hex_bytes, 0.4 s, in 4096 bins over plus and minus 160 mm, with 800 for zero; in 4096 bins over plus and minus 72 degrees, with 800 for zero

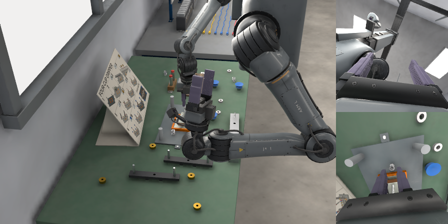R 49 1125 1717, 0 100 0, 98 0 -19, 27. L 75 617 1075, 16 -95 28, -38 -32 -87, 94. Base. Camera 1191, -2 56 83, 100 4 0

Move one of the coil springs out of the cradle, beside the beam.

7E57E48A07FF7FF80CB69800800800800800800000800800800
